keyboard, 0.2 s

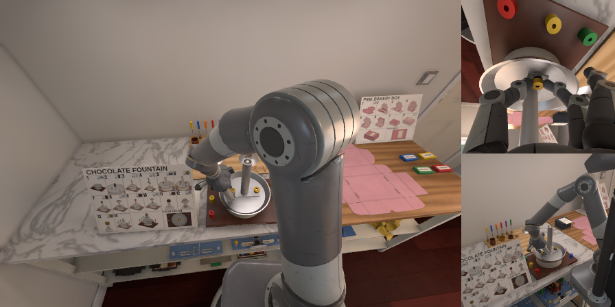R -1 667 428, 35 93 15, -30 -4 95, 18, tips 0 -22 175, 30 95 176, 0 19 177, -30 103 174. Base. Camera 781, 0 71 70, 100 0 0

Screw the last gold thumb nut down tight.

> e1 x15
